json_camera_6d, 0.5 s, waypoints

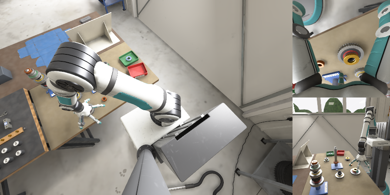R -424 124 808, -2 37 93, -77 -59 22, 158, tips 0 -111 132, 107 -35 132, 66 91 132, -66 92 132, -107 -35 133. Base. Camera 1644, 0 -38 -92
{"arm": {"position": [-0.424, 0.124, 0.808], "rotation": [-0.633, 0.714, -0.299, -0.774, -0.592, 0.224], "gripper": 0.158, "thumb": [0.000, -0.111, 0.132], "index": [0.107, -0.035, 0.132], "middle": [0.066, 0.091, 0.132], "ring": [-0.066, 0.092, 0.132], "little": [-0.107, -0.035, 0.133]}, "base": [0.000, 0.000, 0.000]}

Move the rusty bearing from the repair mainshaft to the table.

{"arm": {"position": [-0.417, 0.081, 0.762], "rotation": [-0.625, 0.718, -0.305, -0.780, -0.592, 0.203], "gripper": 0.158, "thumb": [0.000, -0.090, 0.146], "index": [0.087, -0.028, 0.146], "middle": [0.055, 0.075, 0.145], "ring": [-0.054, 0.074, 0.146], "little": [-0.089, -0.029, 0.145]}, "base": [0.000, 0.000, 0.000]}
